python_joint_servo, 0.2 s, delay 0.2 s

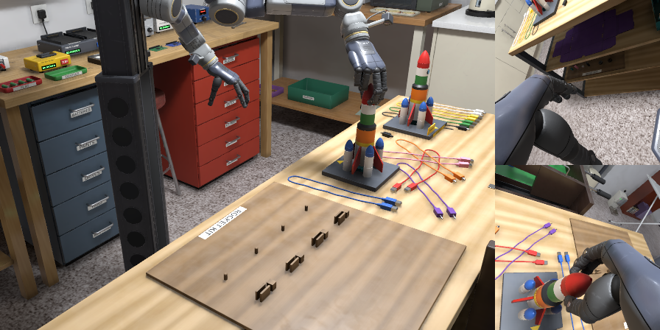R joints -57 48 65 60 -78 -74 74, 548 -98 1015, 0 0 -100, 45 -89 -1, 28, tips 14 26 124, 24 70 125, 6 69 124, -10 42 56, -22 42 51. L joints 66 -41 18 94 58 -62 -112, 124 254 856, 0 0 -100, -100 0 0, 96, tips 15 12 123, 21 -106 124, 4 -106 125, -13 -107 122, -28 -104 102. Torso joints 813. Base. Camera 417 -1309 1428, -13 88 -45, 99 14 -1
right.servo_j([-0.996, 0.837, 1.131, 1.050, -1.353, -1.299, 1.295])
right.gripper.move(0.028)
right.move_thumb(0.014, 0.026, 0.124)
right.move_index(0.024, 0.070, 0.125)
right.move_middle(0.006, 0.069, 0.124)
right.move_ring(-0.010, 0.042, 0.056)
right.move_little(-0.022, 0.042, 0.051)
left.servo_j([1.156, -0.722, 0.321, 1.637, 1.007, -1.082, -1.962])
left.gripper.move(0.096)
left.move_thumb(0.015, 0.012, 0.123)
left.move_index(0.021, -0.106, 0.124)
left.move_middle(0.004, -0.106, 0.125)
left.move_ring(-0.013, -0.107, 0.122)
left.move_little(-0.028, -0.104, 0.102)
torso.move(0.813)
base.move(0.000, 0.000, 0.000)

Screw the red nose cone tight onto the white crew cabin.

right.servo_j([-0.673, 1.077, 1.103, 0.487, -1.505, -1.651, 2.082])
right.gripper.move(0.013)
right.move_thumb(0.019, 0.040, 0.120)
right.move_index(0.022, 0.061, 0.123)
right.move_middle(0.006, 0.062, 0.122)
right.move_ring(-0.011, 0.043, 0.056)
right.move_little(-0.021, 0.041, 0.052)
left.servo_j([1.155, -0.721, 0.320, 1.638, 1.006, -1.083, -1.960])
